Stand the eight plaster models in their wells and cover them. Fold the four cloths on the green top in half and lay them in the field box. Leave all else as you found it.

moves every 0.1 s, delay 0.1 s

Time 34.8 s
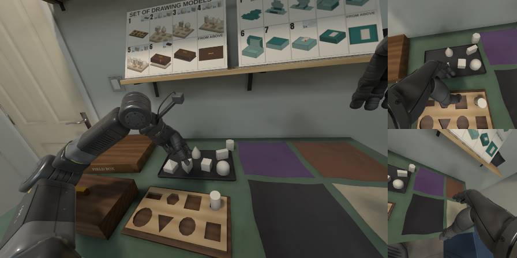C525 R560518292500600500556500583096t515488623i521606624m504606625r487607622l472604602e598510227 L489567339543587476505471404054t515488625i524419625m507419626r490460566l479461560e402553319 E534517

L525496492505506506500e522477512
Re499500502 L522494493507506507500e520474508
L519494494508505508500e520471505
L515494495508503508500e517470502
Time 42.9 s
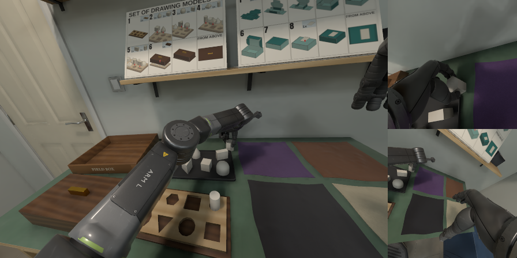C525 R561519291500600500556500583096t515488623i521606624m504606625r487607622l472604602e599509223 L537593401500600500534500406035t515479624i523429625m506430625r490460561l479461555e485541325 E534517

R518504487e511499475 L498475495
R521505486e511499472 L497476490500502500500r500499497l500499498
R523506484e511498468 L496476483500504500500
R524506482e512501468 L495475473500506500500
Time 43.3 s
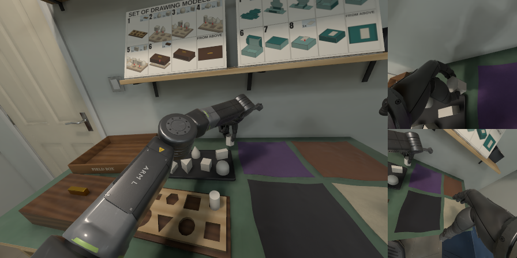C525 R569521285500600500556500583096t515488623i521606624m504606625r487607622l472604602e603508210 L536583398500600500532500405035t515479624i523429625m506430625r491460558l479460553e479534325 E534517

R526507481e514508472 L493478464500508500500t500482496r499499498l500499498
R528508481 L493483460500510500500
R529508481 L493488460500512500500
R530508481 L492492461500513500500r500498499l500499499
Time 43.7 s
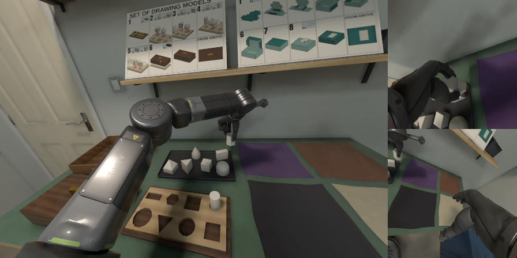C525 R581525278500600500556500583096t515488623i521606624m504606625r487607622l472604602e610514199 L534576383500600501520501402035t515479624i523429625m506430625r490459556l478459551e464524326 E534517

R530508480 L492494462499513500500e471488498
R530508480 L492495461499515500500
R529508480 L492496460499516501500
R527507481 L492496462499517500500
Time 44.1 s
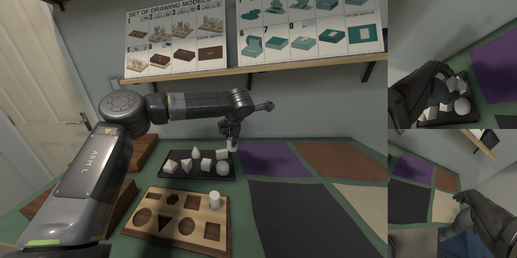C525 R595529270500600500556500583096t515488623i521606624m504606625r487607622l472604602e615522189 L531573366500600501499501400035t515479624i523429625m506430625r490457556l478458551e451520325 E534517

R527507482e506515477 L492497463499517500500
R525506484 L492497465500517500500
R523506484 L493498467500517500500e480498497
R521506486 L493499470500516501500
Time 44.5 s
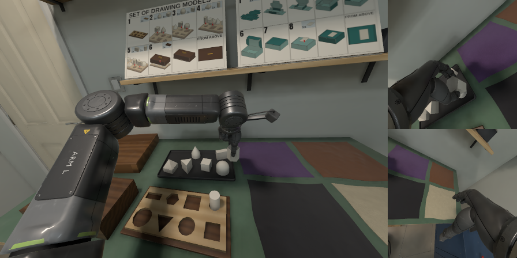C525 R606532262500600500556500583096t515488623i521606624m504606625r487607622l472604602e618529180 L528573351500600501473501404035t515479624i523429625m506430625r490457556l478458550e441519324 E534517

R518505487 L493499472499514501500
R515504489 L494498476499513500500
R512503491 L495498480499511500500
R507501495 L496499488500506500500
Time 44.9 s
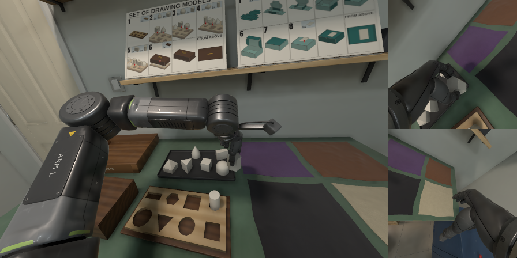C525 R614535257500600500556500583096t515488623i521606624m504606625r487607622l472604602e618533175 L526572340500600500454500411035t515479624i523429625m506430625r490457556l478458550e435520324 E534517

hold
hold
hold
hold
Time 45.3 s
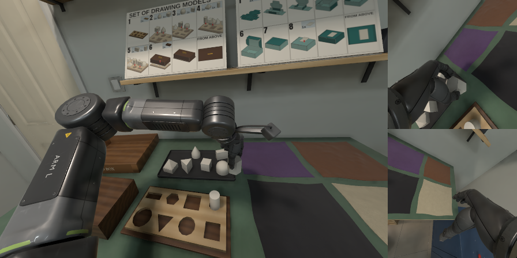C525 R616535257500600500556500583096t515488623i521606624m504606625r487607622l472604602e618533175 L525573338500600501451500413035t515479624i523429625m506430625r490457556l478458550e434520324 E534517

hold
R498498499
R497497499 L499499501
hold
R498498499
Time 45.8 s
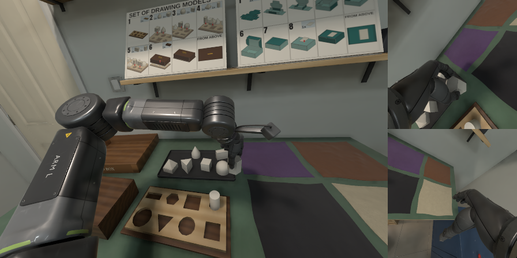C525 R615535256500600500556500583096t515488623i521606624m504606625r487607622l472604602e618533175 L525573338500600500451500413035t515479624i523429625m506430625r490457556l478458550e434520324 E534517

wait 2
B500500502
B500500512
B499499527
B499499543
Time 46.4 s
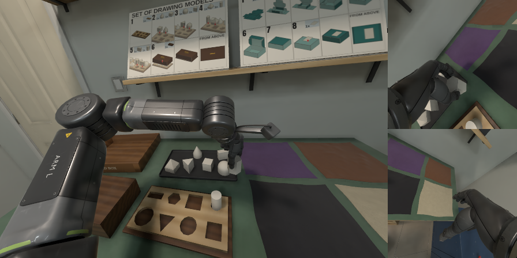C525 R615535256500600500556500583096t515488623i521606624m504606625r487607622l472604602e618533175 L525573338499600500451500413035t515479624i523429625m506430625r490457556l478458550e434520324 E534517

B499499555
B499498564
B498498569
B498498569
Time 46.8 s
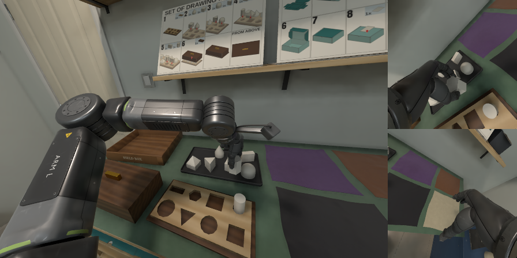C525 R615535256500600500556500583096t515488623i521606624m504606625r487607622l472604602e618533175 L525573338500600500451500413035t514479624i523429625m506430625r490457556l478458550e434520324 E534517

B499498567
B499498560
B499499549
B499500536
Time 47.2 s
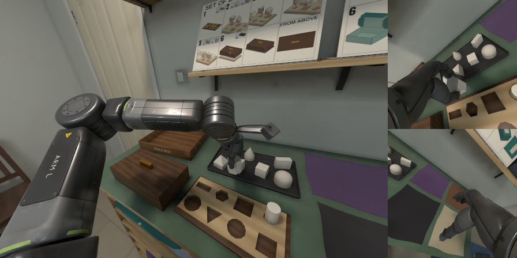C525 R615535256500600500556500583096t515488623i521606624m504606625r487607622l472604602e618533175 L525573338500600500451500413035t514479624i523429625m506430625r490457556l478458550e434520324 E534517

B500500520
hold
hold
hold
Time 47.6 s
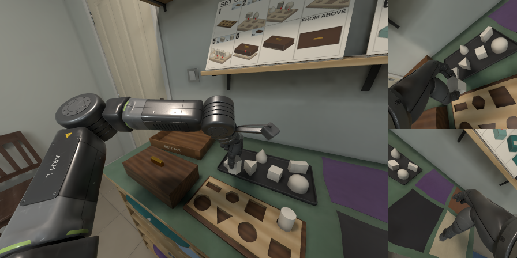C525 R615535256500600500556500583096t515488623i521606624m504606625r487607622l472604602e618533175 L525573338500600500451500413035t514479624i523429625m506430625r490457556l478458550e434520324 E534517

hold
hold
L497501494500503500500
L495504489501506500500
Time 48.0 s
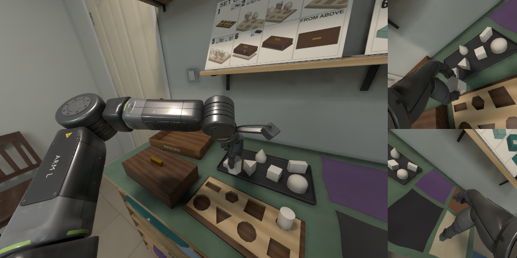C525 R615535256500600500556500583096t515488623i521606624m504606625r487607622l472604602e618533175 L525573337499600500450500414035t514479624i523429625m506430625r490457556l478458550e434521324 E534517

L493506485501507500500
L493508483501508500500
L493511484501508500500
L494514485501507500500
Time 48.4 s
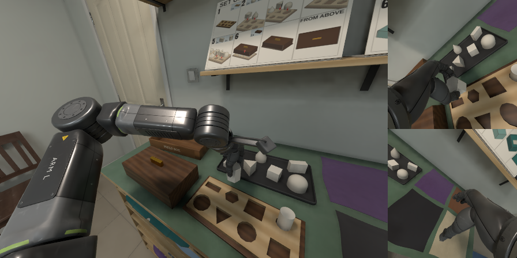C525 R615535256500600500556500583096t515488623i521606624m504606625r487607622l472604602e618533175 L523577331500600502440502420035t514479624i523429625m506430625r490457556l478458550e430523324 E534517

L495515488500505500500
L496516491500503500500
L497517493e502504502
L498516495e503503502
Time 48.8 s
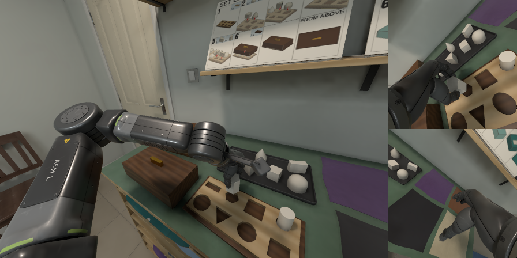C525 R615535256500600500556500583096t515488623i521606624m504606625r487607622l472604602e618533175 L521585327499600503436502423035t514479624i523429625m506430625r490457556l478458550e429526325 E534517

L499513497e503503502
L498511498
L498507499
hold
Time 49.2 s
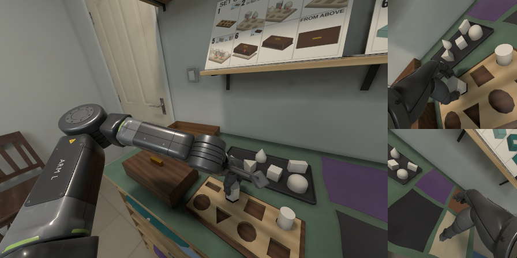C525 R615535256500600500556500583096t515488623i521606624m504606625r487607622l472604602e618533175 L521590326500600503436502423035t514479624i523429625m506430625r490457556l478458550e430527326 E534517

hold
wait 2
L500500500
hold
L499501499
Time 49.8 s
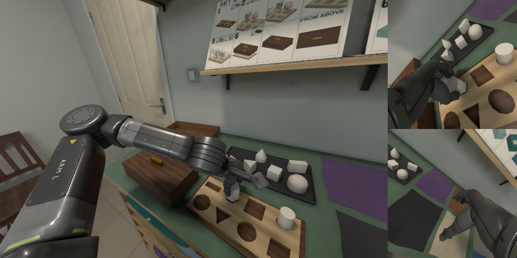C525 R615534256500600500556500583096t515488623i521606624m504606625r487607622l472604602e618533175 L521590326500600503436502423035t514479624i523429625m506430625r490457556l478458550e430527326 E534517

L499501499
L499501499
L499501500
L499502500
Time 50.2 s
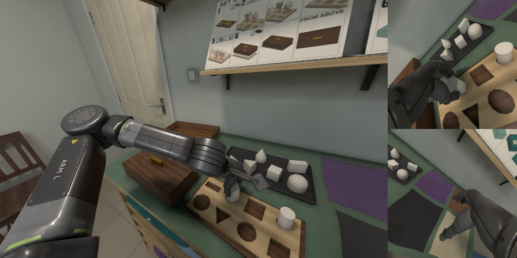C525 R615535256500600500556500583096t515488623i521606624m504606625r487607622l472604602e618533175 L521591326499600503436502423035t514479624i523429625m506430625r490457556l478458550e430528327 E534517

L499502499
L499502499
L499502499
hold
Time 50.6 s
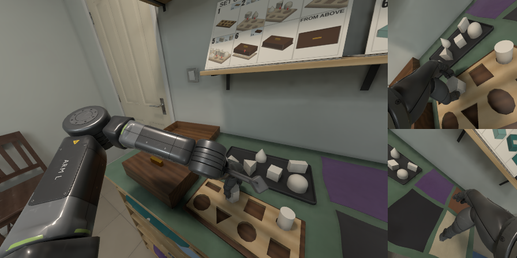C525 R615535256500600500556500583096t515488623i521606624m504606625r487607622l472604602e618533175 L521592326500600503436502423035t514479624i523429625m506430625r490457556l478458550e431528327 E534517

L499501500
L499502500
L499502500
L499501499
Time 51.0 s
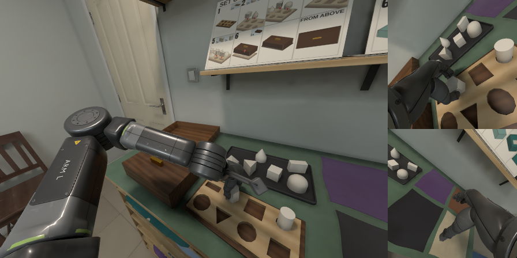C525 R615535256500600500556500583096t515488623i521606624m504606625r487607622l472604602e618533175 L521593326500600503436502423035t514479624i523429625m506430626r490457556l478458550e431529327 E534517

L499501499
hold
L499499500
hold
L499499499
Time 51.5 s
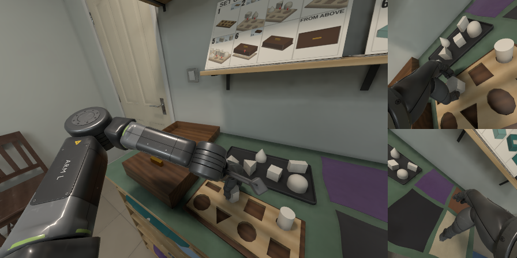C525 R615535256500600500556500583096t515488623i521606624m504606625r487607622l472604602e618533175 L521593326499600503436502423035t514479624i523429625m506430626r490457556l478458550e431529327 E534517

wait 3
Lt501488498i499506499m500507498
Lt500497500i500502500m500502500
Lt500501500i500499500m500499500
Lt500501500i500499500m500499500
Lt500502500i500498500m500498500
Lt500502500i500498500m500498500
Lt500506500i500494500m500492500r500501502l500501501
Lt501508500i500491500m500490499r500502504l500501503
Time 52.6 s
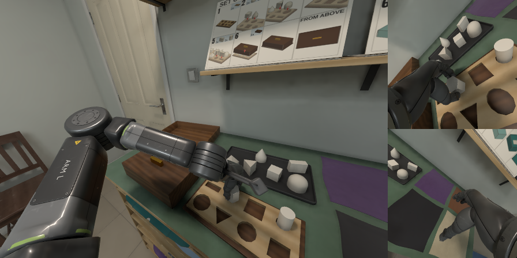C525 R615535256500600500556500583096t515488623i521606624m504606625r487607622l472604602e618533175 L521593326499600503436502423041t514482624i523426625m506427626r490457556l478458550e431529327 E534517

Lt501506500r500502507l501502506
Ll501501504
Li500498500
Lr500500502l500500502
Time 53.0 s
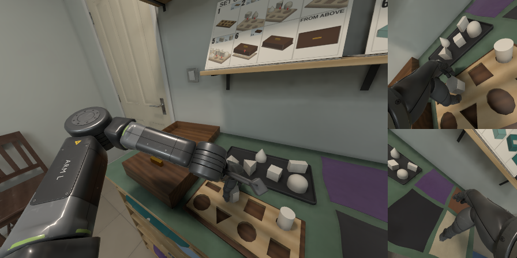C525 R615534256500600500556500583096t515488623i521606624m504606625r487607622l472604602e618533175 L521593326499600503436502423057t515489624i523418625m506417625r490459562l479460556e431529327 E534517

Lr500500502
Lr500500502
Lr500500502l500500502
hold
L499498500
L499492500l501501501
L499484499
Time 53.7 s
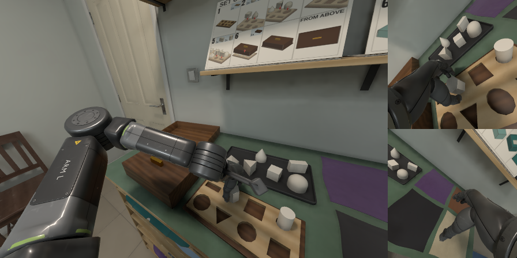C525 R615535256500600500556500583096t515488623i521606624m504606625r487607622l472604602e618533175 L521593326499600503436502423057t515489624i523417625m506417625r490459565l478460559e431529327 E534517

L499477499
L499475500
L499480501
L499489502
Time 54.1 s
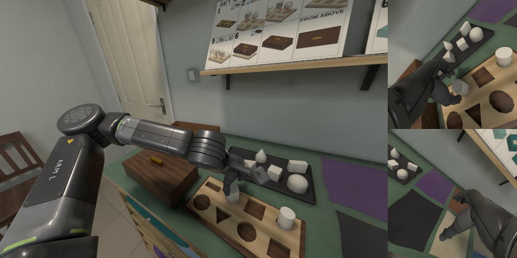C525 R615534256500600500556500583096t515488623i521606624m504606625r487607622l472604602e618533175 L521584326500600503436502423057t515489624i523417625m506417625r490459566l479461559e429525325 E534517

L501494507
L502497513500501500500
L503498520500502500500e498503501
L505499526500503500500e498502501
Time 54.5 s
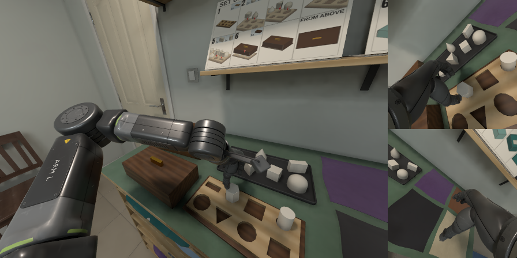C525 R615535256500600500556500583096t515488623i521606624m504606625r487607622l472604602e618533175 L522582330499600503435502424057t515489624i523417625m506417625r490459566l479461559e429526325 E534517

L506499531499503500500
L507499535499504500500
L508498539500504500500
L509498541500504499500
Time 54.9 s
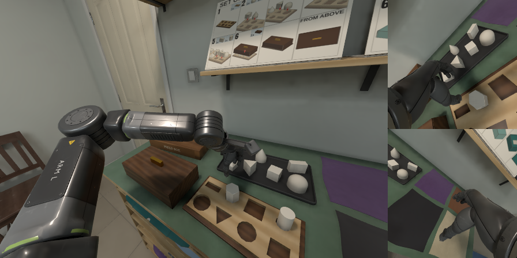C525 R615535256500600500556500583096t515488623i521606624m504606625r487607622l472604602e618533175 L526582344499600501431500427057t515489624i523417625m506417625r490459566l479461559e430529327 E534517

L509499540500505499500
L508499538500504500500e512506505
L507499534500503500500e514503504
L506499527500503499500
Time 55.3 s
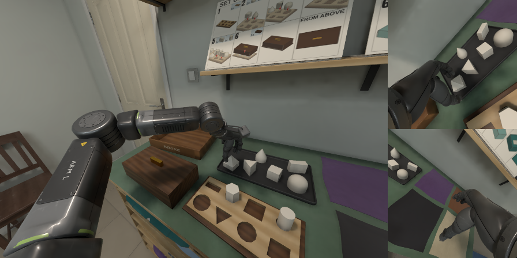C525 R615535256500600500556500583096t515488623i521606624m504606625r487607622l472604602e618533175 L530582362499600500427500432057t515489624i523417625m506417625r490459566l479461559e435532329 E534517

L503499515
hold
L498499499500500500500
hold
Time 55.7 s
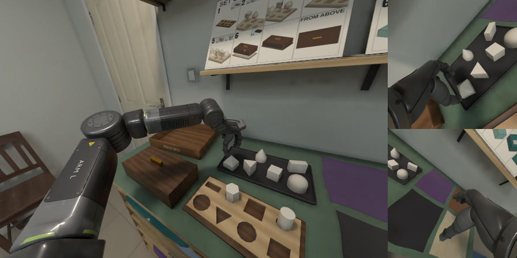C525 R615534256500600500556500583096t515488623i521606624m504606625r487607622l472604602e618533175 L531582367500600500425500434057t515489624i523417625m506417625r490459566l479461559e436533330 E534517

L499499499
L500500499t500503500i500497500m500497500
L500504499t500504500i500496500m500496500
L500509500
